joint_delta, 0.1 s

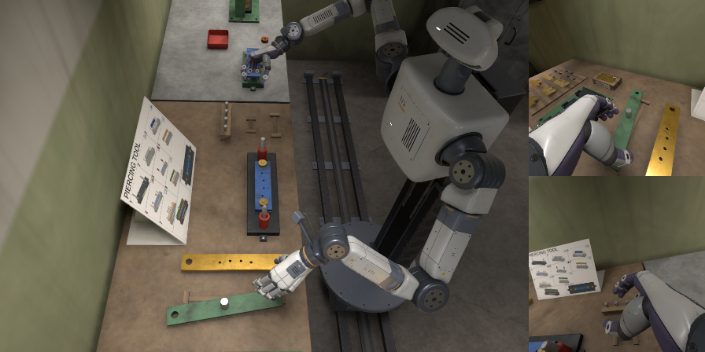R joints 72 111 -95 109 146 -16 -1, 436 -498 225, 40 65 -65, 85 -53 0, 50, tips 15 14 124, 23 79 125, 7 80 126, -10 40 66, -21 39 59. L joints 22 29 -15 114 18 -81 69, 599 229 171, 30 -41 -86, -82 -57 -1, 73, tips 15 -3 125, 21 -91 126, 4 -91 125, -12 -92 122, -27 -94 108. Torso joints 737. Base. Camera 788 676 1219, -21 -58 -79, -96 28 4

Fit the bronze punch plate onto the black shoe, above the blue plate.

R509512496489492504521499t500500500i500500500m500500500r500500500l499500500 L552427420449360419562501t500501500i500500500m500500500l500499500 T496 B500500500
